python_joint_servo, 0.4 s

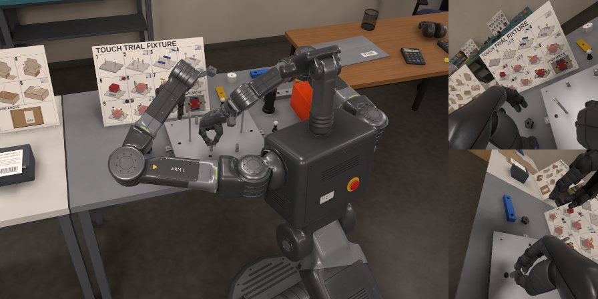R joints 108 5 -90 110 66 -71 66, 387 151 87, -1 -1 -100, 71 70 -1, 3, tips 15 35 124, 24 52 126, 6 54 125, -10 43 56, -22 42 51. L joints 105 60 -62 121 78 -98 56, 459 247 211, 0 0 -100, -100 1 0, 53, tips 14 -13 125, 24 -81 126, 6 -80 125, -10 -40 66, -21 -39 60. Torso joints 187. Base. Camera -594 756 1084, 62 -42 -67, -53 -85 4
right.servo_j([1.885, 0.089, -1.563, 1.914, 1.150, -1.238, 1.153])
right.gripper.move(0.003)
right.move_thumb(0.015, 0.035, 0.124)
right.move_index(0.024, 0.052, 0.126)
right.move_middle(0.006, 0.054, 0.125)
right.move_ring(-0.010, 0.043, 0.056)
right.move_little(-0.022, 0.042, 0.051)
left.servo_j([1.836, 1.053, -1.083, 2.117, 1.355, -1.709, 0.977])
left.gripper.move(0.053)
left.move_thumb(0.014, -0.013, 0.125)
left.move_index(0.024, -0.081, 0.126)
left.move_middle(0.006, -0.080, 0.125)
left.move_ring(-0.010, -0.040, 0.066)
left.move_little(-0.021, -0.039, 0.060)
torso.move(0.187)
base.move(0.000, 0.000, 0.000)

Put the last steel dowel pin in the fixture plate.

right.servo_j([1.856, 0.080, -1.589, 1.921, 1.097, -1.224, 1.174])
right.gripper.move(0.000)
right.move_thumb(0.015, 0.043, 0.121)
right.move_index(0.023, 0.048, 0.124)
right.move_middle(0.006, 0.051, 0.124)
left.move_thumb(0.015, -0.013, 0.125)
left.move_middle(0.006, -0.081, 0.125)
left.move_little(-0.021, -0.039, 0.059)
